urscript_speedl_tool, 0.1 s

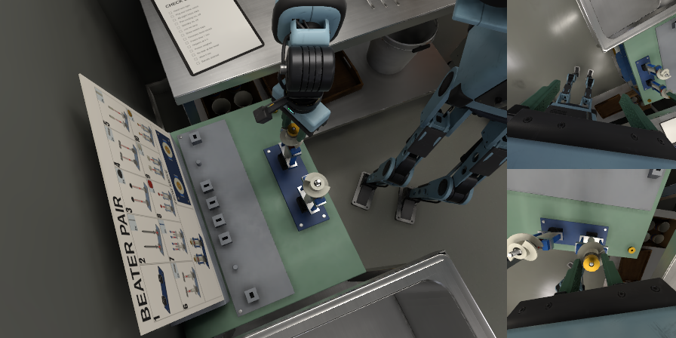R 81 635 322, -1 100 0, -66 0 75, 36. L 483 373 104, 0 100 0, -94 0 34, 110. Base. Camera 1629, -1 94 34, 100 1 0

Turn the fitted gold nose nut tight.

speedl(in_tool([-0.002, 0.008, 0.003, 0.00, 0.06, -2.09]), a=5) # right
rq_move(171) # right
speedl(in_tool([0.000, 0.000, 0.000, 0.00, 0.00, 0.00]), a=5) # left
rq_move(0) # left
set_base([0.000, 0.000, 0.00])
